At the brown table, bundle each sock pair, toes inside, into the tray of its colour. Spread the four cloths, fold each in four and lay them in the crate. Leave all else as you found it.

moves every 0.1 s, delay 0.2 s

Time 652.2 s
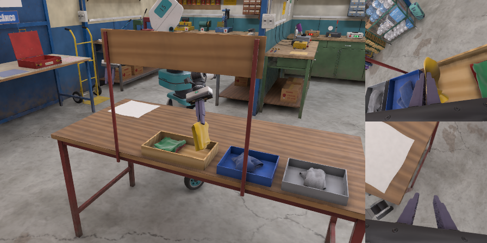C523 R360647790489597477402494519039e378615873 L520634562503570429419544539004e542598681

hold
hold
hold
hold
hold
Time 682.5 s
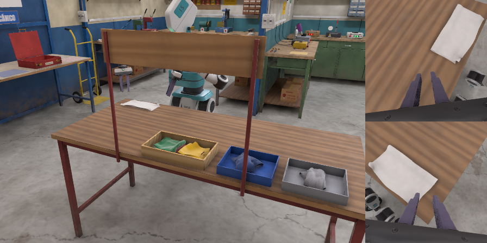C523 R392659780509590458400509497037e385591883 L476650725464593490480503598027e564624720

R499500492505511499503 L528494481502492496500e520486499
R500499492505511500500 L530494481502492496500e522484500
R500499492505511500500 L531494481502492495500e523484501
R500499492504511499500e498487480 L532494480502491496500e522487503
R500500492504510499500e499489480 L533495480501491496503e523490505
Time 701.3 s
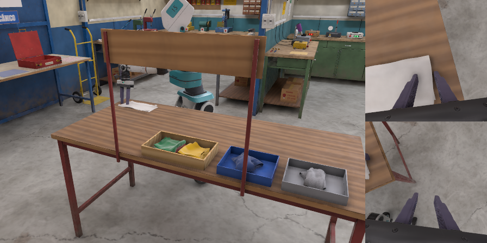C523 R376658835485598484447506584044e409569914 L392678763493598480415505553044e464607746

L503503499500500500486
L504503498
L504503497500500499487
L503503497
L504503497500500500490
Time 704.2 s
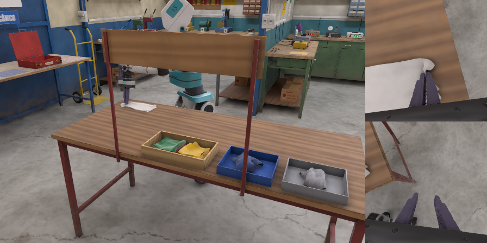C523 R376658835485598484447506584044e409569914 L395678761493598480415505553004e466607742

hold
L501497499500500501500
L502492499501500502500
L503486498502500502500
L505483497502500502500
L508481496502500503500
L510480495502499504500
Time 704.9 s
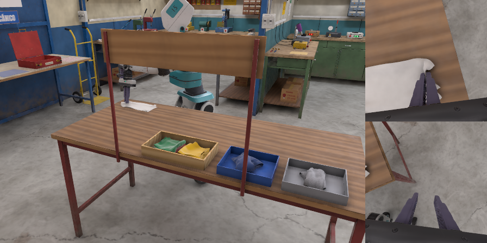C523 R376659835485598484447506584044e409569914 L395675761490598481415502553003e468606738

L511480494503499505500
L512481493504500506500
L514482492504500507500
L516484492504499507500e524496474
L518487492505499507500
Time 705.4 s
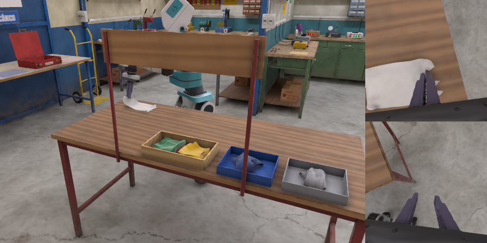C523 R376659835485598484447506584044e409569914 L401664758481597486415491553003e476604726

L518490491505499507500
L518493490505500507500
L518495490505500508500
L517496491505499508500
L516497493505499507500
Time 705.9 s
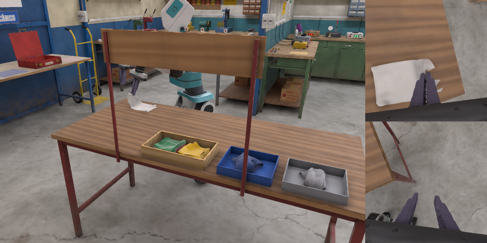C523 R376659835485598484447506584044e409570914 L411657753467594494417475550003e491604712

L512498495503500505500
L508499496502500503500
L504500498
hold
L500500500
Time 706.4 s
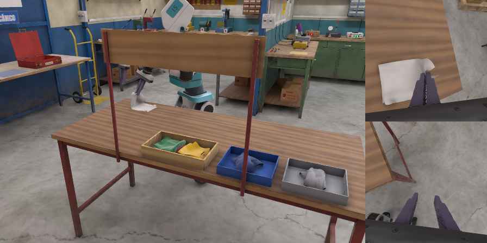C523 R376659835485598484447506584044e409570914 L418655749456590500421461547003e506607704

hold
hold
hold
hold
hold
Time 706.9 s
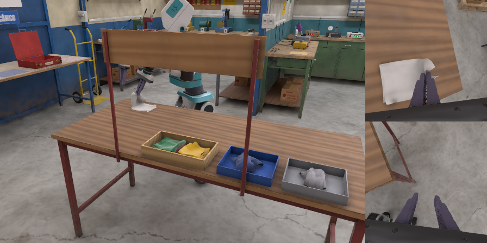C523 R376659835485598484447506584044e409569914 L418655749457590500421461547003e507607704

hold
hold
L502500499501500502500
L505501497502500503500
L509502495503500504500
L511502494503500505500
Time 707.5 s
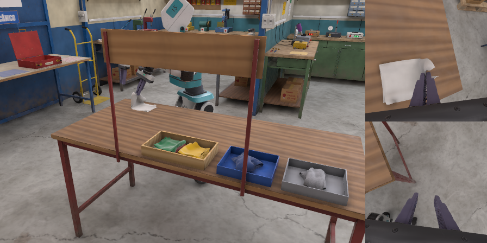C523 R376659835485598484447506584044e409569914 L419655749456590501421461547003e508607703

L512503493504500507500
L514505493505501508500
L514506493505501508500
L513506493505500507500
L513507494504500507500
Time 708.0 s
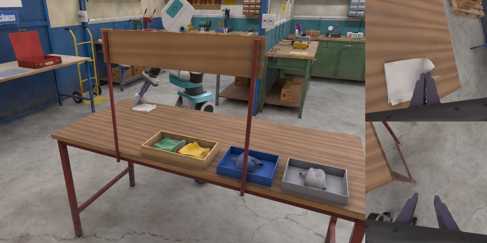C523 R376659835485598484447506584044e409570914 L425657745446584507426449544003e523610700

L513508494503500506500
L512510494503500505500
L511512494503500505500
L511514495503500505500
L511515495503500504500
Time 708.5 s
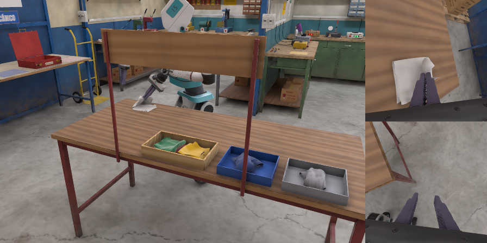C523 R376659835485598484447506584044e409570914 L432661742436576513433437540003e542611699

L510515495502500503500
L509515494501500502500
L509515495
L507513497
L505509497
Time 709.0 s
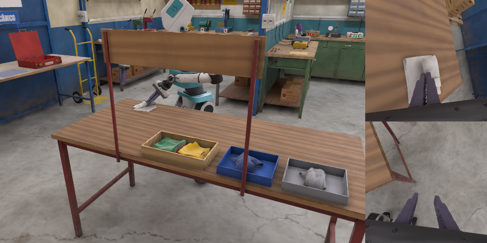C523 R376659835485598484447506584044e409570914 L438669739431571516438431537003e553610701

L504506498
hold
L500501500
hold
hold
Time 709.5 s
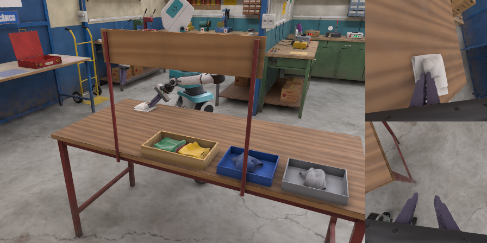C523 R376659835485598484447506584044e409569914 L440674738431571516438431537003e556610701

L500500500
hold
L501500500501500502500
L502500500502500503500
L502500499502500504500
L502501498503499505500
L503501499504499505500
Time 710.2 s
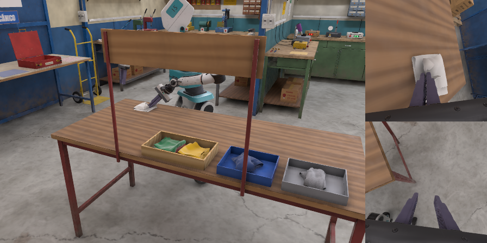C523 R376659835485598484447506584044e409569914 L441674737430569517439429536003e557610702

L504500499503500505500
L503500499502500504500
L501500499501500503500
hold
hold
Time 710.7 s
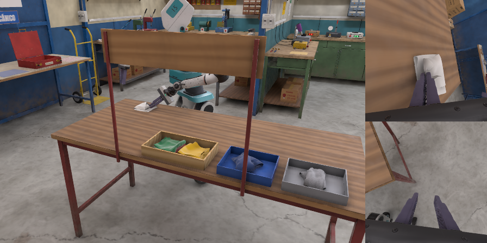C523 R376659835485598484447506584044e409569914 L442674737424562520445423532003e561608703

hold
L499500500
L498500501
L496499502501500500500
L494499503
L494500503
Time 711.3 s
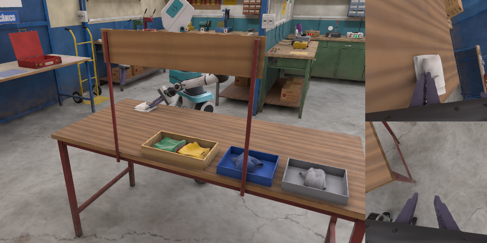C523 R376659835485598484447506584044e409569914 L442674737423561520446422532003e561608703

L495500503
L496500503
L497500502
hold
hold
